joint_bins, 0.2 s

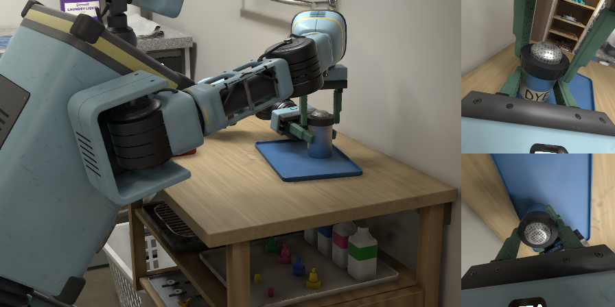R joints 137 -1 -94 49 -78 94 -18, 633 -1 92, 0 1 -100, -93 38 0, 65. L joints 107 30 -78 75 -31 43 -80, 632 -3 52, 7 -98 -20, -100 -7 1, 55. Torso joints 267. Base. Camera -386 -1380 543, 47 83 -30, 87 -50 -2

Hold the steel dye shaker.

129 128 125 128 130 127 211 128 128 128 128 128 128 128 128 104 128 128 128 128
